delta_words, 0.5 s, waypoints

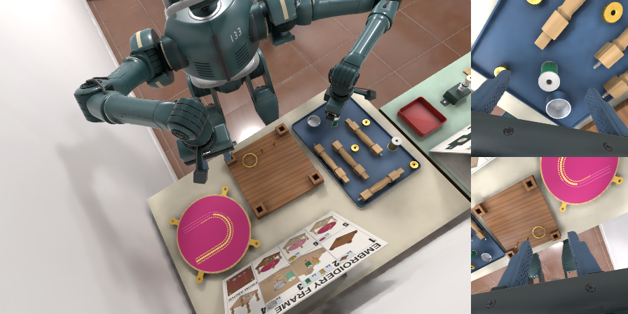R -167 635 261, 0 100 0, -96 0 -27, 48. L 181 905 518, 1 100 0, -50 1 -86, 100. Base. Camera 982, -17 91 38, 98 18 0

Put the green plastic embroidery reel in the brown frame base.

R tipaway 0 L right 1 down 2 away 1 tipaway 0 close 52 B500500500
